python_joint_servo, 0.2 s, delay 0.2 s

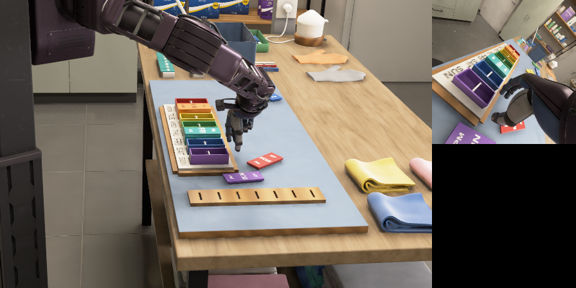R joints 89 91 -120 110 119 -39 -69, 341 -323 89, 0 0 -100, 44 90 0, 38, tips 12 14 105, 20 65 105, 5 65 105, -9 34 55, -18 33 50. Torso joints 743. Base. Camera -684 -1486 773, 58 70 -41, 78 -62 5
arm.servo_j([1.552, 1.584, -2.094, 1.912, 2.071, -0.678, -1.206])
arm.gripper.move(0.038)
arm.move_thumb(0.012, 0.014, 0.105)
arm.move_index(0.020, 0.065, 0.105)
arm.move_middle(0.005, 0.065, 0.105)
arm.move_ring(-0.009, 0.034, 0.055)
arm.move_little(-0.018, 0.033, 0.050)
torso.move(0.743)
base.move(0.000, 0.000, 0.000)

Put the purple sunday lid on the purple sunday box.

arm.servo_j([1.480, 1.551, -2.113, 1.613, 2.375, -0.801, -1.654])
arm.gripper.move(0.047)
arm.move_thumb(0.012, 0.010, 0.105)
arm.move_index(0.020, 0.069, 0.105)
arm.move_middle(0.005, 0.069, 0.105)
